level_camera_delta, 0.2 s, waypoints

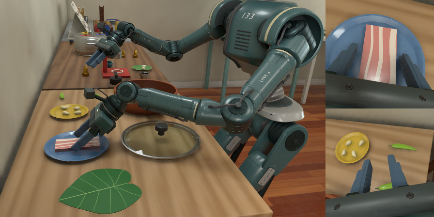R -273 322 1225, -61 61 -50, -63 1 78, 29. L -227 441 804, -71 69 -14, -18 1 98, 76. Base. Camera 466, 2 38 93, 100 -5 0

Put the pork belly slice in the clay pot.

R500500500 L500504500501500500475 B500500500
